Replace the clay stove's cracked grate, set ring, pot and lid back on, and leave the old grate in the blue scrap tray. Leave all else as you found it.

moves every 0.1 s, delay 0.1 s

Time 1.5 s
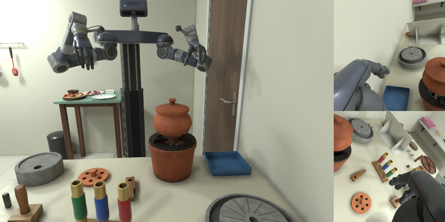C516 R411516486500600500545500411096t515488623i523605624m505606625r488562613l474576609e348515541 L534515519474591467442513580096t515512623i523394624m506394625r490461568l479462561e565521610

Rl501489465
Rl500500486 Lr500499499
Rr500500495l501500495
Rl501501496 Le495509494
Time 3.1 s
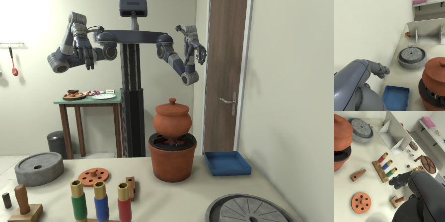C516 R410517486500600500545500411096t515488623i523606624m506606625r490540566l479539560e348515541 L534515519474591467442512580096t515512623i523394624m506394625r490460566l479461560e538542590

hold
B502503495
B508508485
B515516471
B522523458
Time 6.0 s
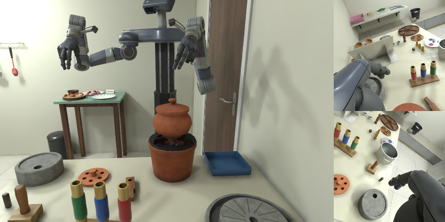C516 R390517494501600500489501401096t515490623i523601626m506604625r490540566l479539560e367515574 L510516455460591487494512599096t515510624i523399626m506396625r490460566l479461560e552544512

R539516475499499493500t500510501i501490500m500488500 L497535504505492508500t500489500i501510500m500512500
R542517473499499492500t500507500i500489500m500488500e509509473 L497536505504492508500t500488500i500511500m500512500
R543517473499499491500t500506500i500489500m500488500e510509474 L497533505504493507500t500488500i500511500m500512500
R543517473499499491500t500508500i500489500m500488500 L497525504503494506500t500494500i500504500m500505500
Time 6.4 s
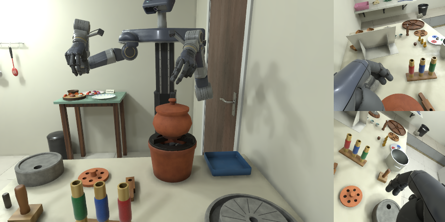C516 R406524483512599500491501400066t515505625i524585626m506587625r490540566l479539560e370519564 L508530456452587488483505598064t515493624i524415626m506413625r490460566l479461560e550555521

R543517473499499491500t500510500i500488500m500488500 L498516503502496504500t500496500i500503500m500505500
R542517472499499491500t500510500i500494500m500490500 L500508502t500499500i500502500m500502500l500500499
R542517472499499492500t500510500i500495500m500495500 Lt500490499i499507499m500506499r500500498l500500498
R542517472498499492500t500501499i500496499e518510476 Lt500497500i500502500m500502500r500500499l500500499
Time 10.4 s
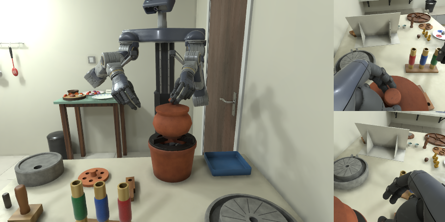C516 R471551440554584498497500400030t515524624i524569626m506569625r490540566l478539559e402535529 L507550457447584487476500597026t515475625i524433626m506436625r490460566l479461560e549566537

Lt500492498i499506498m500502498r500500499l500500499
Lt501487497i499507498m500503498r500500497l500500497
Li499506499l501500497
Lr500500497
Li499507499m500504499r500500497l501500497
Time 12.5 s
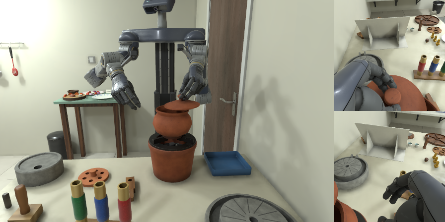C516 R471551440554584498497499400030t515524624i524569626m506569625r490540566l478539559e402535529 L518544447447583484470499595023t515474624i524434626m506437625r490458556l478458551e552561529

L538506467500492500500
L535514470500491501500
L529527475499491500500
L522538481499491500500
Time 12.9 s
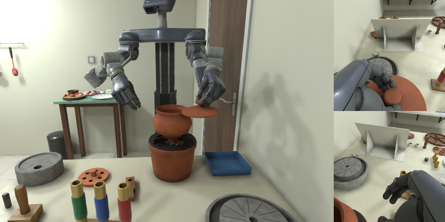C516 R471551440554584498497500400030t515524624i524569626m506569625r490540566l478539559e402535529 L534548432448583479460498591023t515474624i524434626m506437625r490458556l478458551e556557525

L514546489500492500500
L508550495500492500500
L504552498500492500500
L503552498500493501500
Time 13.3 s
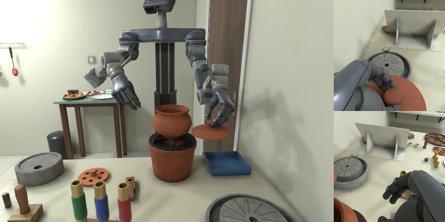C516 R471551440554584498497500400030t515524624i524569626m506569625r490540566l478539559e402535529 L542567425451583473449498586023t515474624i524434626m506437625r490458556l478458551e555562531

L503551498500493501500
L503551499500493500500
L502551500500493500500
L502551500500493500500
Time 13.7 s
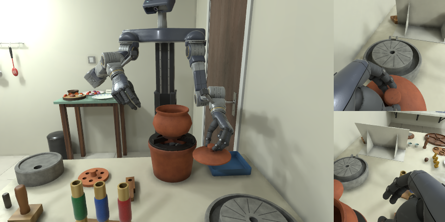C516 R471551440554584498497500400030t515524624i524569626m506569625r490540566l478539559e402535529 L543590423453583469440497580023t515474624i524434626m506437625r490458556l478458551e552567538

L502549500500493500500
L502547500500494500500e499499499
L501540500499496500500
L501531501499498500500
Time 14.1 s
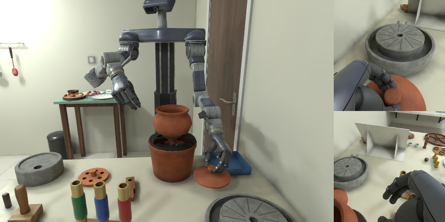C516 R471551440554584498497500400030t515524624i524569626m506569625r490540566l478539559e402535529 L544613422456583465433496574023t515474624i524434626m506437625r490458556l478458551e550568540

L500523501500499500500t504485496i498509497m500505498r500499500
L500517501t503489497i499507498m500504499
L500508501t501496499i500502499m500501499
Lt499501500i500499500m500499500r500501500
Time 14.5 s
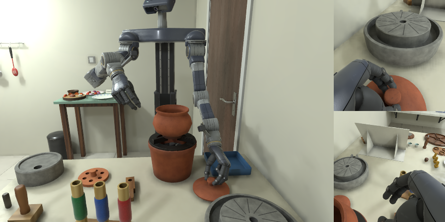C516 R471551440554584498497500400030t515524624i524569626m506569625r490540566l478539559e402535529 L544625422457582464431496573023t516474625i524434626m506437625r490458556l478458551e550567538

Lt499501500i500497500m500497500
Lt499503500i500497500m500496500
Lt500504500i500496500m500496500
Lt500505500i500494500m500493500r500500503l500502504
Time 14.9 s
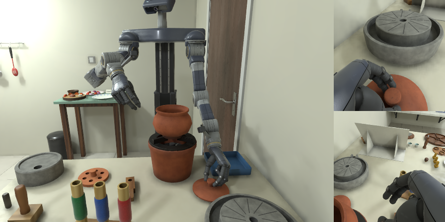C516 R471551440554584498497500400030t515524624i524569626m506569625r490540566l478539559e402535529 L544625422457582464431496573029t515477625i524431626m506434625r490458556l478458551e550567538

Lt500503500r500501504l500501503
Lt500501500i499498500r500501507l501502506
Ll501500503
Lm500499501r500500502l500500503
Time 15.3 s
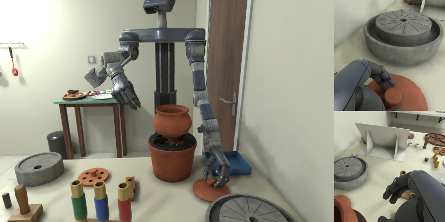C516 R471551440554584498497500400030t515524624i524569626m506569625r490540566l478539559e402535529 L544625422457583464431496573038t515480625i524426626m506428625r490460562l478460556e550567538

Lr500500502l500500502
Lr500500502
hold
Lr500500502l501500501
R502499502 L500497501t500503500i500497500m500496500
R511499502499503499500 L500487501t500504500i500496500l500501501
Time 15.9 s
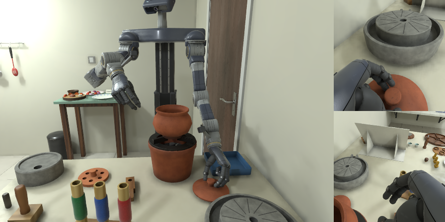C516 R471551440554584498497500400030t515524624i524569626m506569625r490540566l478539559e402535529 L544625422457583464431496573039t515480625i523426626m506427626r490460566l479460559e550567538

R522499503498506499500 L500476502t500495500i500505500m500505500l500501501
R535500505497509499500e515502492 L499464504499503500500t500494499i500504499m500505499
R543500505497512499500e521501488 L498456506498507499500t500496500i500503500
R546500505496513499500e527502486 L495451509497511498500t500497499i500502499m500502499
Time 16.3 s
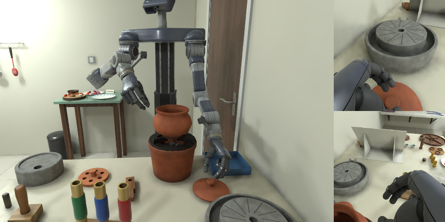C516 R482551441555583490487497401030t515524624i524569626m506569625r490540566l478539559e405536528 L544613423456582464433497575033t515477624i523429625m506429625r490460566l479461560e550568540

R543500505496512499500 L493449511497514498500t501493499i500505499m500504499r500500498l500500498
R533499504497509499500 L493448511497516499500t500499500i500501500m500500501r500500499l501500500
R521499503498506500500 L492447511497516499500t500495499i500502500m500502500r500500499l500500499
R509500502499503500500 L492446511497516498500t500501500i500499500m500500501r500500501l500500501
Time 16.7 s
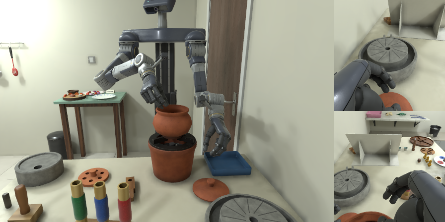C516 R499551442553582477472492404030t515524624i524569626m506569625r490540566l478539559e417537523 L541591427451582470450502587028t515474624i523431625m506431625r490460565l479461559e553569543

L492446511497516498500t500502500i500500501
L491447512496516498500t500503501i500499501m500499500
R499499501 L491449514496516498500t500502501e513489486
L487453519497516498500
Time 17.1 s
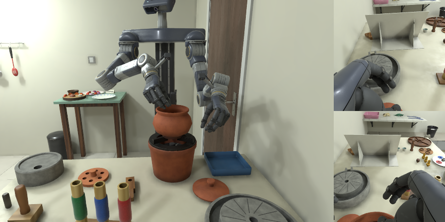C516 R500551442553582476470492405030t515524624i524569626m506569625r490540566l478539559e419537522 L537568432448582477472509596029t515475624i523430626m506431625r490460566l478461560e556567539

L483459525497517499500
L477470533496518499500
L473480539496518498500
L470490543497517498500
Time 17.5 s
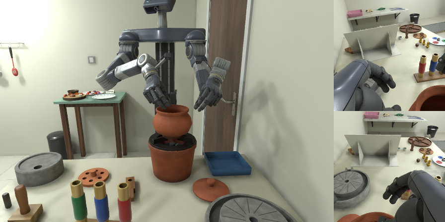C516 R500551442553582476470492405030t515524624i524569626m506569625r490540566l478539559e419537522 L529553445446583486498515599030t515475624i523430626m506430625r490460566l478461560e560565537

L469496544497516499500
L470499543497515499500
L472499539497513499500
L478499530498510499500
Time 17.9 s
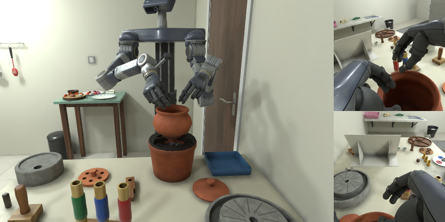C516 R500551442553582476470492405030t515524624i524569626m506569625r490540566l478539559e419537522 L516551463446584494521520596030t515475624i523430626m506430625r490460566l478461560e557569544

L485499521499507499500
L493499510500504500500
L498500504
hold
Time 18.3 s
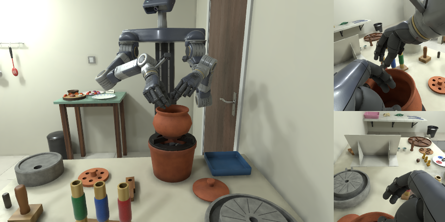C516 R500551442553582476470492405030t515524624i524569626m506569625r490540566l478539559e419537522 L511551470446584498529521593030t515475624i523430626m506430625r490460566l478461560e555570548

hold
R500506502 L500506501
R500514502 L500513501
R499519502500501500500 L500518501
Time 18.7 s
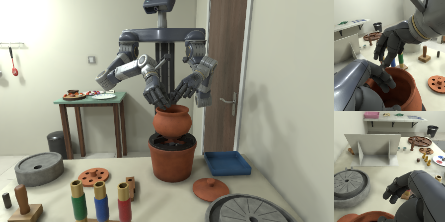C516 R500553442553582476470492405030t515524624i524569626m506569625r490540566l478539559e419537522 L511553470446584498529521593030t515475624i523430626m506430625r490460566l478461560e555571549

R499519501t500504500i500495500m500496500 L499519501t500496500i500505500m500504500
R500516501t500505500m500495500e499505503 L499516501t500495500i500506500m500505500
R500512502t500505500i500494500m500495500 L500512501t500495500i500506500
R499506501t500504500i500494500m500495500 L500506501t499500500i500507500m500505500
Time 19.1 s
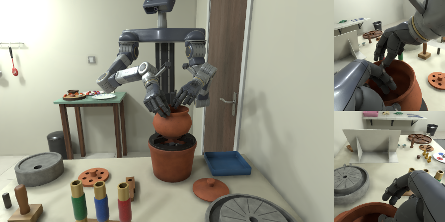C516 R500561442552582476469492405022t515528624i524565626m506565625r490540566l478539559e419541525 L511560470446584498529521593022t515472625i523435626m506434625r490460566l478461560e553573554

Rt500504500i500494500m500495500 Lt500502500i500506500m500505500
R500499501t500504500i500494500m500495500 Li500507499m500505500
Rt500504500i500494500m500495500 Lt500501500i500507499m500505500
Rt500504500i500499499m500495499 Li500506500m500505500
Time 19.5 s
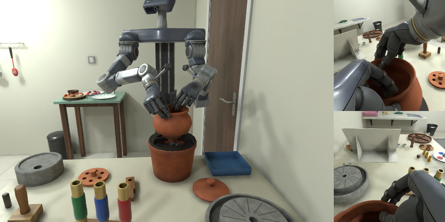C516 R500562442552582476469492405011t515533624i524559626m506559626r490540566l478539559e419542525 L511562470446584498529521593016t515473624i524443625m506440625r490460566l478461560e553573555

Rt500504500m500495500 Li500505500m500505500
Rt500504500i499500499m500495500 Lm500505500
Rt500499500m500495500 Lm500505500
Rt500504499i499496499m500499499 Lt500495499i500502499m500501499
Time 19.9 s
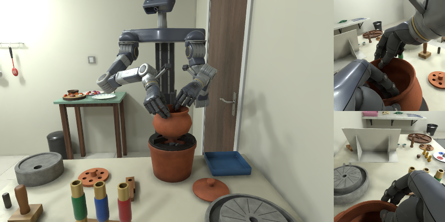C516 R500562442552582476469492405006t515536625i524560626m506554626r490540566l478539559e419542525 L511561470446584498529521593011t515473624i524448626m506446625r490460566l478461560e553573555

Rt501511496i499493498m500496497r500500497l501501498 Lt501489498i499504498m500502498r500500498l501500498
Rt502518493i498491496m500494495 Lt501484496i498507497m499504497r500500497l501500497
Ri498491497m499493496r500500497l501500497 Lt502483495i498508497m499506497
Rt501516494i498490497m499492496r500500497l500500498 Li498508497r500500497l501500497
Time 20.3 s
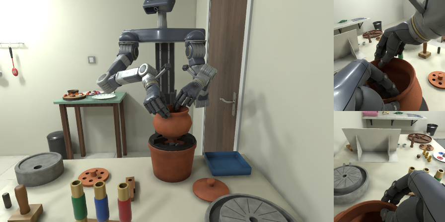C516 R500562442552582476469492405003t515538624i524558625m507553625r490540564l479540558e419542525 L511562470446584498529521593004t515468624i524450625m506448624r490460564l479461557e553573555

Rl500500498 Lt502484495i497509497m500507497r500500497
Rr500500497l500500498 Lt502483495l501499498
Rt502516494r500500497l500501498 Lr500500497l500500498
R498499501 Ll500500498
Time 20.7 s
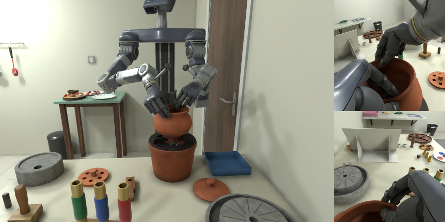C516 R500562442552582476469492405002t515538624i523558626m506553625r490540560l479540555e419542525 L511561470446584498529521593003t514468624i522451625m507449624r490460561l480461555e553573555

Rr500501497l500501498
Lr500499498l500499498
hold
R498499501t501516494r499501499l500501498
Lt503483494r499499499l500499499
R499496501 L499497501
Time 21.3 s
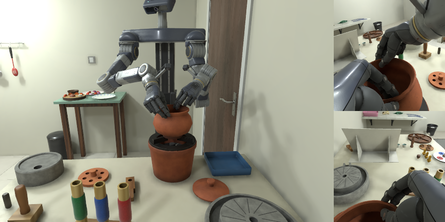C516 R500562442552582476469492405002t515538624i523558626m506553625r490542557l478541552e419542525 L511561470446584498529521593003t514468624i522451625m507449624r490459557l479460552e553573555

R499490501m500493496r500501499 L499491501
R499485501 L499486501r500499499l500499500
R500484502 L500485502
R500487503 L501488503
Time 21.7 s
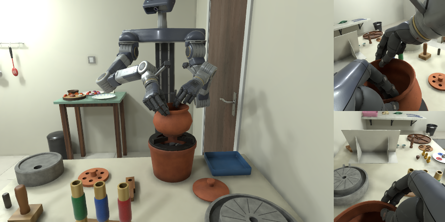C516 R499558441552582476469492405002t516539623i523558626m507553625r490543556l478542551e419541524 L511558470446584498529521593002t514468624i522451625m507449624r490458556l478458551e554573553

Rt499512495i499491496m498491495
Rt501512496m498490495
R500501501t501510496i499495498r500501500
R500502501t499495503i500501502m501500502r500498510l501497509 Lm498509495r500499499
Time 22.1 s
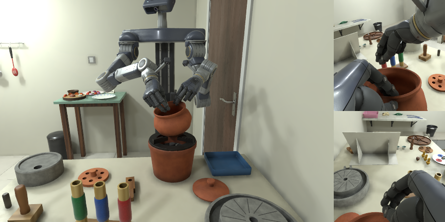C516 R500556442552582476469492405000t516545622i523553624m505550623r490543556l478542551e419539524 L511556470446584498529521593001t513466623i522451625m507448625r490458556l478458551e554572552

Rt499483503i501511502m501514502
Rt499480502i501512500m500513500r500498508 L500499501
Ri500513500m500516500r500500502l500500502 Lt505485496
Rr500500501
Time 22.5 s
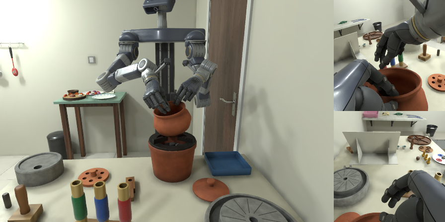C516 R500556442552582476469492405019t515529624i524563625m506562625r490540566l479539559e419540524 L511556470446584498530521593002t513466623i522451625m505447625r490457556l478458551e554572551

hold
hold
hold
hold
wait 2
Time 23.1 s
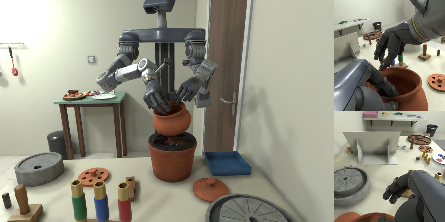C516 R500556442552582476469492405030t515524624i523569625m506569625r490540566l479539560e419540524 L511556470446584498530521593002t513466624i522451625m505448625r490457556l478458551e554572551

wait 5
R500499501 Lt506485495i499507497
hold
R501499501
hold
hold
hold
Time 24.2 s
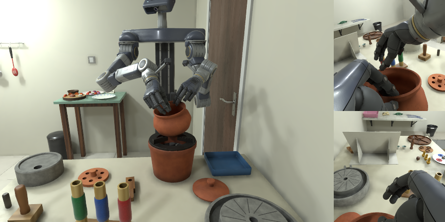C516 R500556442552582476469492405030t515524624i523569625m506569625r490540566l479539560e419539524 L511556470446584498530521593002t514466624i523451625m505448625r490457556l478458551e554572551

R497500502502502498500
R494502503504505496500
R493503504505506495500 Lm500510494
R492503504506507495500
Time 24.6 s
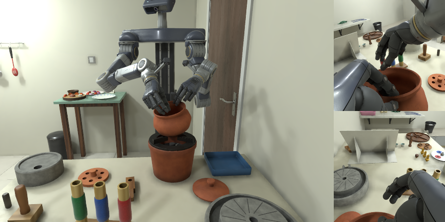C516 R499557442554581476466495406030t515524624i523569625m506569625r490540566l479539560e419540524 L511556470446584498530521593002t514466624i523451625m505448625r490457556l478458551e554572551

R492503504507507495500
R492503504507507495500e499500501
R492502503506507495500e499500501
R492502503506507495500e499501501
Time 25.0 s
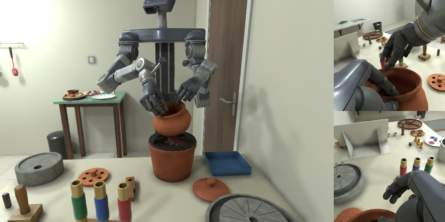C516 R496558443558579479456507410030t515524624i523569625m506569625r490540566l479539560e419542525 L511556470446584498530521593001t514466624i523451625m507448625r490457556l478458551e554572551

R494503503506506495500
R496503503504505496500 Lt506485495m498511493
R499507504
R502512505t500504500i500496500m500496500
